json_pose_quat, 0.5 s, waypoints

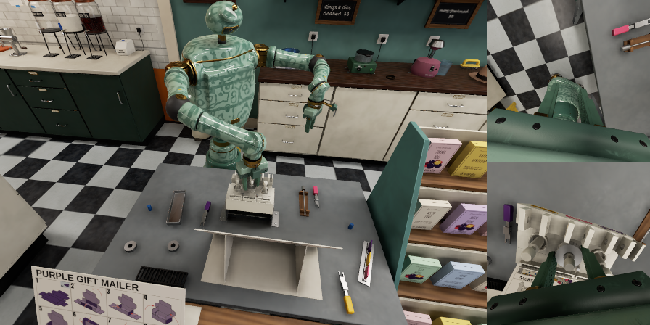R 573 -234 179, 0 0 -100, 27 96 0, 42. L 491 199 237, 0 -1 -100, 25 -97 0, 34. Base. Camera 1063 -657 858, -59 47 -66, 61 79 1
{"right": {"position": [0.573, -0.234, 0.179], "rotation": [0.001, -0.138, -0.990, 0.001], "gripper": 0.042}, "left": {"position": [0.491, 0.199, 0.237], "rotation": [0.002, 0.992, 0.128, -0.003], "gripper": 0.034}, "base": [0.000, 0.000, 0.000]}

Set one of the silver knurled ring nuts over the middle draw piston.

{"right": {"position": [0.573, -0.233, 0.169], "rotation": [0.002, -0.427, -0.904, 0.002], "gripper": 0.033}, "base": [0.000, 0.000, 0.001]}
